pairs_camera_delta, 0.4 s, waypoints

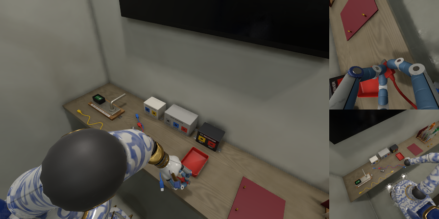R 86 286 632, 61 65 46, -79 40 47, 8, tips 0 -3 142, 16 6 145, -14 5 144. Base. Camera 705, 2 -76 -65

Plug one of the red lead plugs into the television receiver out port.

position x=+0 y=+0 z=+0 grip=-3 thumb thumb_x=+1 thumb_y=+0 thumb_z=+0 index index_x=-31 index_y=-7 index_z=-20 middle middle_x=+27 middle_y=-6 middle_z=-16 | base forward=+0 left=+0 turn_left=+0.0
